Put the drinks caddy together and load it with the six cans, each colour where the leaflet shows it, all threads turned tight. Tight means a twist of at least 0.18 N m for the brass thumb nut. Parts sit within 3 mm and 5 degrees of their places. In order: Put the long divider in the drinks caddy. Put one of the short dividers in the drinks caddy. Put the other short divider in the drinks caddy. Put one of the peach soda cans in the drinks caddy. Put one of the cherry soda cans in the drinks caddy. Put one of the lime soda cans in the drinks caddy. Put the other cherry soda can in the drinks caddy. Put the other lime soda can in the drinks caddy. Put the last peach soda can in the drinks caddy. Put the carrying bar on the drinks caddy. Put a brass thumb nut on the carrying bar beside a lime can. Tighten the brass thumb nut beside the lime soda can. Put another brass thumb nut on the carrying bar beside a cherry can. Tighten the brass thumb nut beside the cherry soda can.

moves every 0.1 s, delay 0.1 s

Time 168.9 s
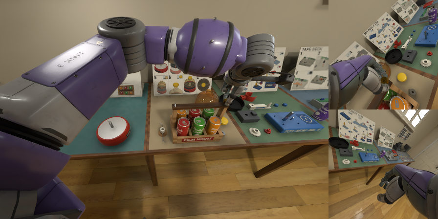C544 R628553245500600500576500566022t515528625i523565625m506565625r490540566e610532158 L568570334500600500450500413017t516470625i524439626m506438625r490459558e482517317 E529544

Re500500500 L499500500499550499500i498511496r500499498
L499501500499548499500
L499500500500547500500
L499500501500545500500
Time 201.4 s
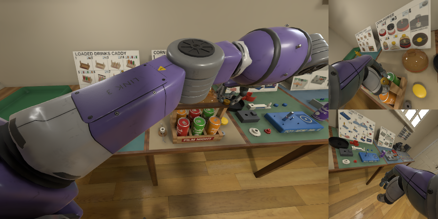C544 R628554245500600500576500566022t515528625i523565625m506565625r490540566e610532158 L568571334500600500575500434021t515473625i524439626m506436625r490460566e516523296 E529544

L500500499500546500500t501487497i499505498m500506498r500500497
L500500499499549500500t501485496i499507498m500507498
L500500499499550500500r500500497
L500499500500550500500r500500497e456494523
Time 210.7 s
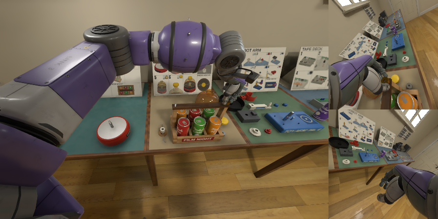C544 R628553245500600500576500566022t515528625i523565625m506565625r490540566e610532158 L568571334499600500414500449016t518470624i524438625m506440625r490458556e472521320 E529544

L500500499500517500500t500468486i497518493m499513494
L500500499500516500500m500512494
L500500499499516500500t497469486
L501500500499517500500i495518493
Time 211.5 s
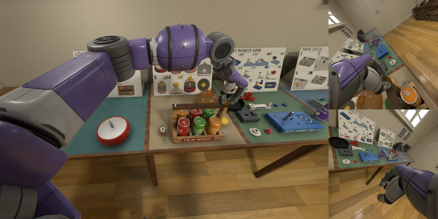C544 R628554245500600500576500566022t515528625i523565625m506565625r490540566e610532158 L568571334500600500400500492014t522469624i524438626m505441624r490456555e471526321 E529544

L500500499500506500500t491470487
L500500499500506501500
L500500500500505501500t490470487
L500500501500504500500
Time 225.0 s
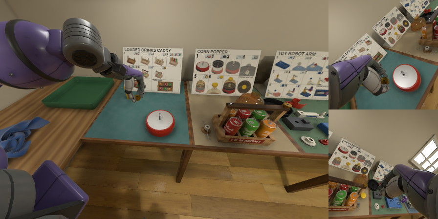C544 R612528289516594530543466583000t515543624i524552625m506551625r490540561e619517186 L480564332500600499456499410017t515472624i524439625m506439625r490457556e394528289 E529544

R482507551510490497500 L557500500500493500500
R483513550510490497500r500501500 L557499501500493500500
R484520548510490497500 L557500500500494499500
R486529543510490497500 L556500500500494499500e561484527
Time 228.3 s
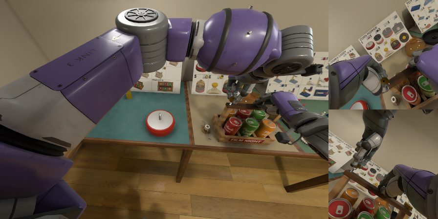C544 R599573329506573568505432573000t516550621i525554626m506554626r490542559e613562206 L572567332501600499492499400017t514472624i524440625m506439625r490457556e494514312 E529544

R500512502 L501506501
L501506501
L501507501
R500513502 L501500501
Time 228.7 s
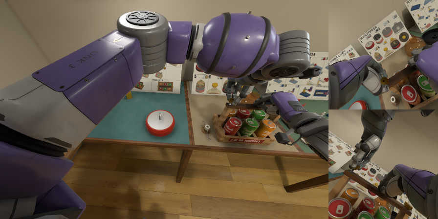C544 R599573329506573568505432573000t516551621i525555626m506554626r490542559e613563206 L572568332501600499492499400017t514472624i524440625m506439625r490457556e494515312 E529544

Lt502488497m500504499
hold
hold
hold
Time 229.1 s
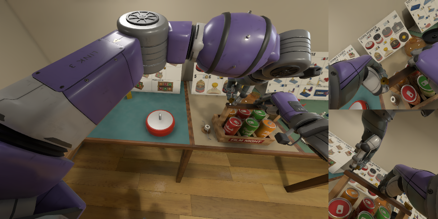C544 R599573329506573568505431573000t516551621i525555626m506554626r490542559e613563206 L572568332501600499492499400018t514472624i524440625m506439625r490457556e494515312 E529544

hold
L501502502
L501504502
L501506502
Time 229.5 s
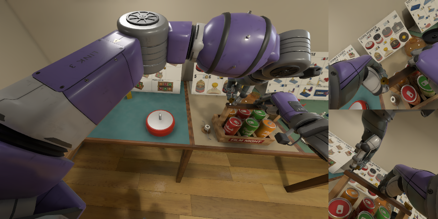C544 R599573329506573568505431572000t516551621i525555626m506554626r490542559e613563206 L572568332501600499492499400018t515472624i524440625m506439625r490457556e494515312 E529544

L501501501
R500514503
hold
hold
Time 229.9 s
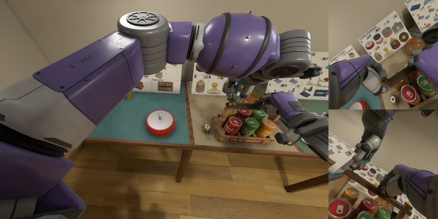C544 R599573329506573569505431572000t516551621i525555626m506554626r490542559e613563206 L572568332501600499492499400018t515472624i524440625m506439625r490457556e494515312 E529544

L500501502
hold
hold
L501498502
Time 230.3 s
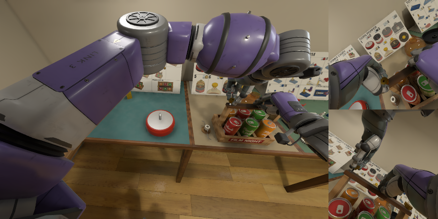C544 R599573329506573569505431572000t516551621i525555626m506554626r490542559e613563206 L572568332501600499492499400018t515472624i524440625m506439625r490457556e494515312 E529544

L501494502
L501494501
hold
hold
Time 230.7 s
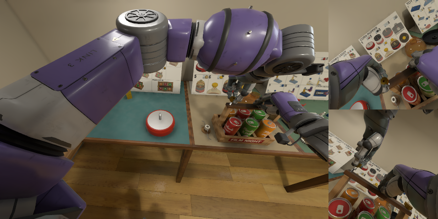C544 R599573329506573569505431572000t516551621i525555626m506554626r490542559e613563206 L572566332501600499492499400018t515472624i524440625m506439626r490457556e494515312 E529544

hold
hold
L501501502
L501502503
L501502504
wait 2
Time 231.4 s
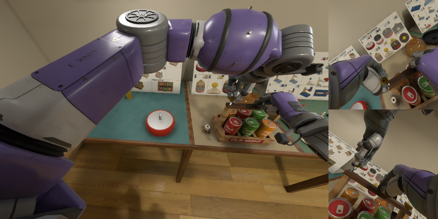C544 R599573329506573569505431572000t516551621i525555626m506554626r490542559e613563206 L572566333501600499492499400018t515472624i524440625m506439626r490457556e494515312 E529544

hold
L501501501
L501502500
L501504500
L501506501
L501506502
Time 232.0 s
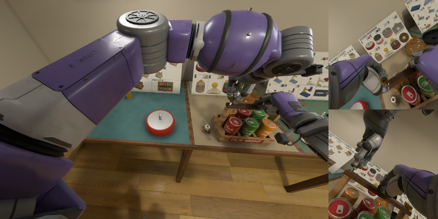C544 R599573329506573569505431572000t516551621i525555626m506554626r490542559e613563206 L572567332501600499492499400018t515472624i524440625m506439626r490457556e494515312 E529544

L501507502
L500507501
L500508501
L501498502
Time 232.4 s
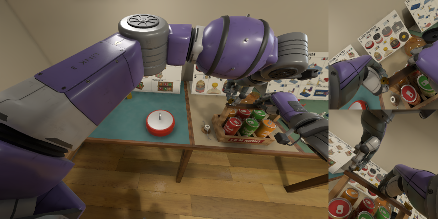C544 R599573329506573569505431572000t516551621i525555626m506554626r490542559e613563206 L572569332501600499492499400017t515471624i524439625m506439626r490457556e494516313 E529544

Li498508498m500506498
hold
hold
hold
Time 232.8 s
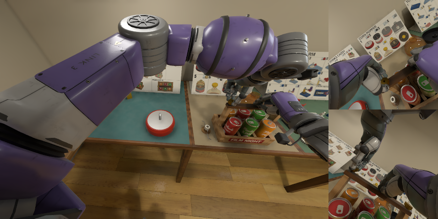C544 R599573329506573569505431572000t516551621i525555626m506554626r490542559e613563206 L572569333501600499492499400017t515471624i523439626m506438626r490457556e494516313 E529544

hold
L501503501
L501505501
L500507500
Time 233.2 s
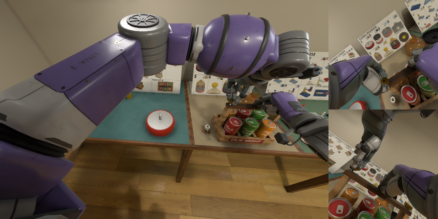C544 R599573329506573569505431572000t516551621i525555626m506554626r490542559e613563206 L572569333501600499492499400017t515471624i523439626m506439626r490457556e494516313 E529544

L500506500
L501501501
hold
hold
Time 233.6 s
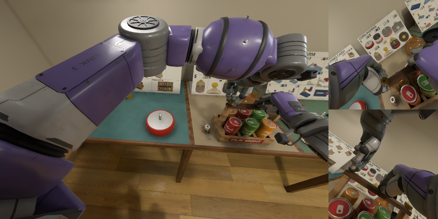C544 R599573329506573569505431572000t516551621i525555626m506554626r490542559e613563206 L572570333501600499492499400017t515471624i523439626m506438626r490457556e494517313 E529544

Lt500490498m500506497
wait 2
L501501500499512500500
L501501500500526500500t501488497i498509497m500507497
L501501500500539500500t501487497m500508497
L501501500500546500500e464505514
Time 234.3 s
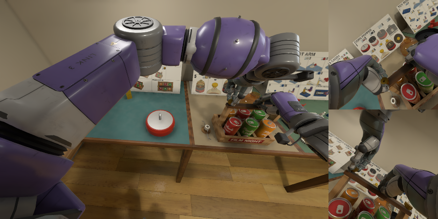C544 R599573329506573569505431572000t516551621i525555626m506554626r490542559e613563206 L572570333501600499475499403017t515471624i523439626m506438626r490457556e490517315 E529544

L500501500499550499500
L500501500499550499500t501487496
L500501500500549499500
L501501500500547499500
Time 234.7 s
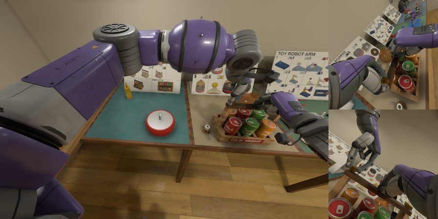C544 R599573329506573569505431572000t516551621i525555626m506554626r490542559e613563206 L572569332500600498419499441017t515470624i523438626m507438626r490457556e477521320 E529544

L501501501500546499500
L500501501500545499500t501488497i499509497e510517498
L500501501499541499500t500494499i500504499m500504499
L501501501499536499500t500499500i500499500m500499500
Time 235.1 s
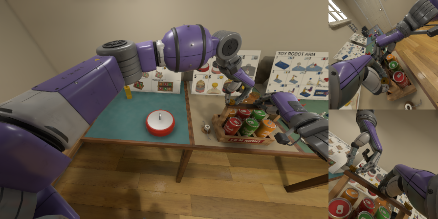C544 R599573329506573568505431572000t516551621i525555626m506554626r490542559e613563206 L572570332500600499400500505017t515471624i523439626m507438626r490457556e477529320 E529544

L501501500500524499500t500501500
L500502501t500501500i499498500m500498500
L500502502500493501500t500501500i500497500m500498500
L501502502500480501500t500502500i500496500m500497500e482493505
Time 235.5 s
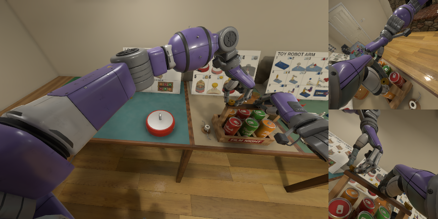C544 R599573329506573569505431572000t516551621i525555626m506554626r490542559e613563206 L572570332501600498408502540021t514473625i523438626m507436626r490457556e484532318 E529544

L501501502500468501500t501506500i500492500m500492499r500502504
L500501502500460501500i500494500m500494499r500501505
L501501502500456500500t501502500i501496500r500501505
L501501501499455500500r500501505e495485500
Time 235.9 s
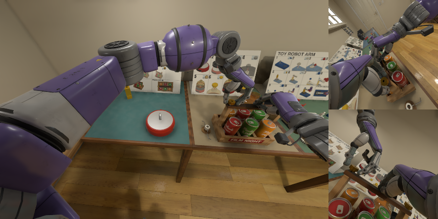C544 R599573329506573569505431572000t516551621i525555626m506554626r490542559e613563206 L572570332500600499400500498033t515478625i523430626m507430625r490459559e476527320 E529544

L501501501499453500500r500501505
L501501502499451500500
L502501502500449501500
L502501502500447501500
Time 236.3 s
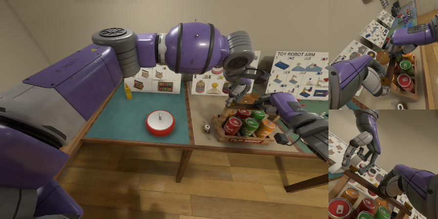C544 R599574329506573569505431572000t516551621i525555626m506554626r490542559e613563206 L572570332501600498424499435034t515478625i524429626m507429625r490459565e477522320 E529544

L501500502500447501500
L501501501499446501500
L501501501499446501500e547500475
L500502501499446502500
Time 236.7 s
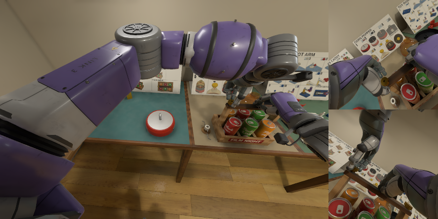C544 R599573329506573569505431572000t516551621i525555626m506554626r490542559e613563206 L572570333502600498490498401034t515478625i524429626m507429625r490459566e493520314 E529544

L500501501500448502500t500496500i500505500m500503500
L500502499499455502500t500494500i500507500m500505500
L500502499499465502500i500507500m500505500
L500502500499480501500t500495500i500507500m500505500
